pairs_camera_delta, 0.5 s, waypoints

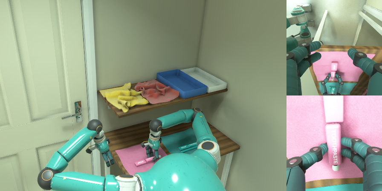R 53 368 1572, -6 87 49, -46 -46 76, 22, tips 0 -19 145, 12 19 146, -12 20 146. L -188 337 1402, 18 80 57, -47 -44 77, 49, tips 0 34 145, 12 -32 147, -12 -32 147. Base. Camera 1069, 4 -89 -46

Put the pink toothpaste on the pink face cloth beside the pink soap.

R: position x=+0 y=+2 z=+1 rotation rx=-0.1 ry=-0.1 rz=+0.1 grip=-15 thumb thumb_x=+0 thumb_y=+6 thumb_z=-2 index index_x=+0 index_y=-5 index_z=-1 middle middle_x=+0 middle_y=-5 middle_z=-1 | L: grip=+1 thumb thumb_x=+0 thumb_y=+0 thumb_z=+0 index index_x=+0 index_y=+0 index_z=+0 middle middle_x=+0 middle_y=+0 middle_z=+0 | base forward=+0 left=+0 turn_left=+0.0
